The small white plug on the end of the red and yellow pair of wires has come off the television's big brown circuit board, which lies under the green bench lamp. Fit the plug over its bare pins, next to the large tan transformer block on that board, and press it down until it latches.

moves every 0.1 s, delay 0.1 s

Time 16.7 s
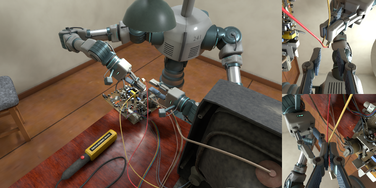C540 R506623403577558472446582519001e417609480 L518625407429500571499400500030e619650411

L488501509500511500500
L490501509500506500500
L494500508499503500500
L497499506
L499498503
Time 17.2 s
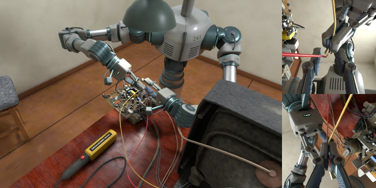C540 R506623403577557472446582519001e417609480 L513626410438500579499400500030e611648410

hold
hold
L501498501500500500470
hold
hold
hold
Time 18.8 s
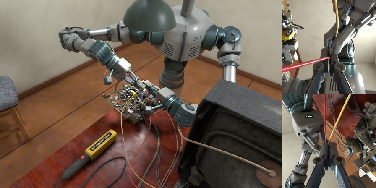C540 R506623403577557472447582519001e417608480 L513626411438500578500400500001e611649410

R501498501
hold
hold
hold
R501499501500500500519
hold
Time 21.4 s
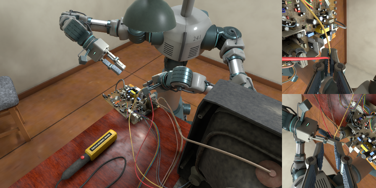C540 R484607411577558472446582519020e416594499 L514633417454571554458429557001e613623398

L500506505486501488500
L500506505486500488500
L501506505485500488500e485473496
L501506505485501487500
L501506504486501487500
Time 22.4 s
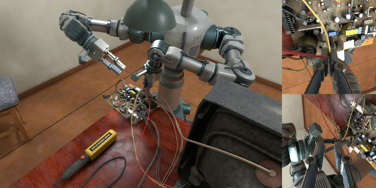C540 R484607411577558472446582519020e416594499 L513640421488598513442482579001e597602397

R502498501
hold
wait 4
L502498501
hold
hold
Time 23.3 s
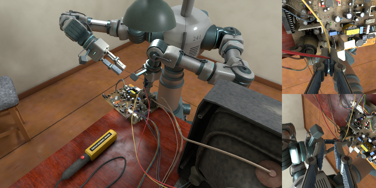C540 R484607411577558472446582519020e416594499 L514640421488598513442482579001e597601397

L501499501
L502500501498501501500
L503502501497502503500
L504505501496503504500
L504508501496504505500
L503509501497503504500
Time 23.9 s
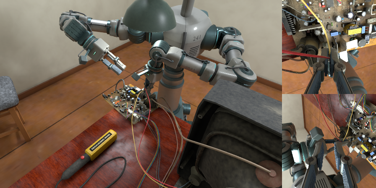C540 R484607411577558472446582519020e416594499 L515642421483598509446483583001e601603397

L502508501498502502500
L501507501
L500507501
L501505501
L501503501
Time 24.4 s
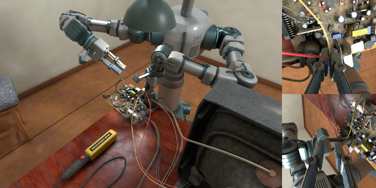C540 R484607411577558472446582519020e416594499 L515647421481598508448483584001e602606396

hold
hold
hold
L501498501501501501500
L502498502502504503500
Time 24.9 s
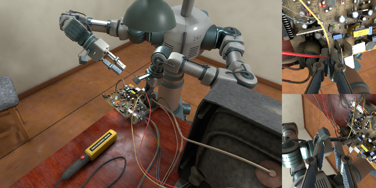C540 R484607411577558472446582519020e416594499 L515647421481598508449483584001e602607396

L502499502502505503500
hold
L501501501
L501503501
L501504501
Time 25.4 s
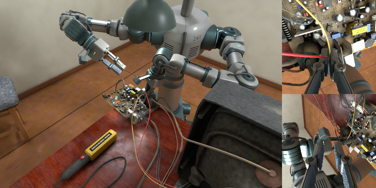C540 R484607411577558472446582519020e416594499 L515648421479597511453480586001e604609396

L501499501
hold
hold
hold
hold
hold
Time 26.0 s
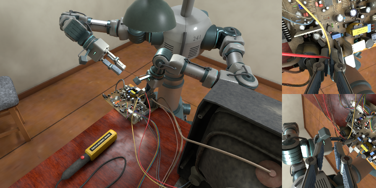C540 R484607411577558472446582519020e416594499 L515648421479597511453480586002e603609396

hold
L501500501500500499500
L501501501499500497500
L501503501498500496500
L501503501497500496500
L501503501498500496500
L501503501498500496500
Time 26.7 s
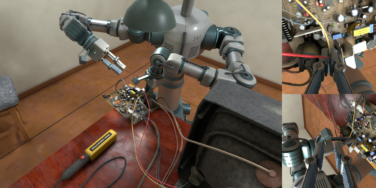C540 R484607411577558472446582519020e416594499 L515649421484598508452485586001e600607397

L501504501
hold
hold
hold
L502504501500500498500
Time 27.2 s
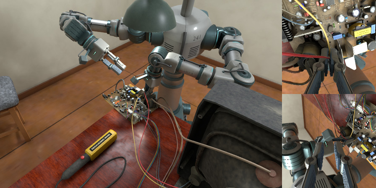C540 R484607411577558472446582519020e416594499 L515649421486599507452487587001e599606397

L502504500499500497500
L502505500498499496500
L502505500497499496500
L502505500497500496500
L502505500498500496500
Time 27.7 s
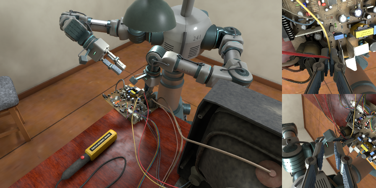C540 R484607411577558472446582519020e416594499 L515649421491600503451493587001e596604397

L502505500498500497500
hold
hold
L502502500500498498500
L501499501500496497500
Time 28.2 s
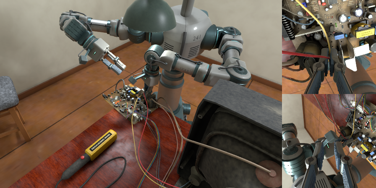C540 R484607411577558472446582519020e416594499 L515649421494600502450495586001e595603398

L501498502499495496500
L501497501499494496500
L501496501499494497500
L501496502499495497500
hold
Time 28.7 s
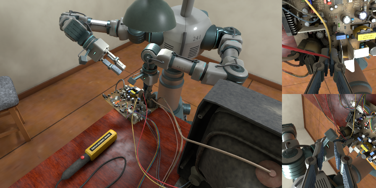C540 R484607411577558473446582519020e416594499 L515648421500600500441500581001e592601399

L501496501500499499500
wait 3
L502498501
L502497501
L501496501
L501496501
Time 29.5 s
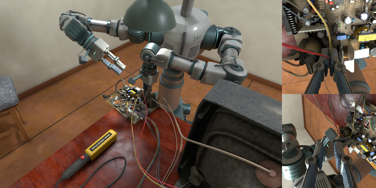C540 R484607411577558472446582519020e416594499 L515648421500600500440500580001e591601399

hold
hold
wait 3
L502496501
hold
hold
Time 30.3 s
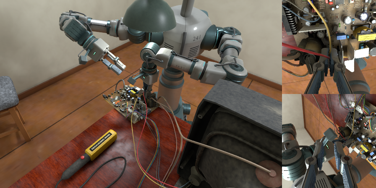C540 R484607411577558472446582519020e416594499 L515647421500600500440500580001e592601399

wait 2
L501499501
L501500501500500500510
L501500501500500500507
L500498502
hold
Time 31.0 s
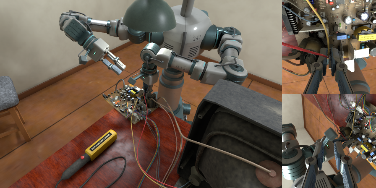C540 R484607411577558472446582519020e416594499 L515648421500600501440500580007e591601399

hold
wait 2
L500495501
L500493501
L501490501
L501489502
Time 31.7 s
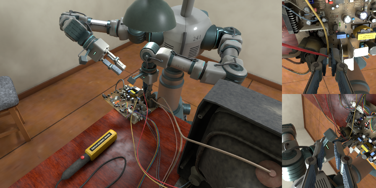C540 R484607411577558473446582519020e416594499 L515646421501600501440500580007e591600399

L501491502
hold
hold
hold
L501496501500500501505
L501494502500500501508
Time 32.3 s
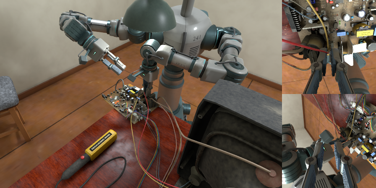C540 R484607411577558472446582519020e416594499 L515644421500600501440500580007e591599399

L503490502501498503500
L506488503502497505506
L513487503504497508500
L520488502506496511505
L528489500507496512500
